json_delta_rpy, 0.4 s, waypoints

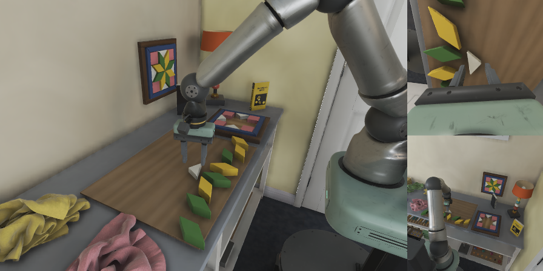R 521 201 58, 0 1 -100, 97 26 0, 46. Base. Camera 246 719 446, 38 -80 -46, -90 -44 3

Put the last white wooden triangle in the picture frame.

{"arm": {"position": {"x": -0.7, "y": -1.0, "z": -28.3}, "rotation": {"roll": 0.0, "pitch": -0.5, "yaw": 0.0}}, "base": {"forward": -0.2, "left": 0.0, "turn_left": 0.0}}
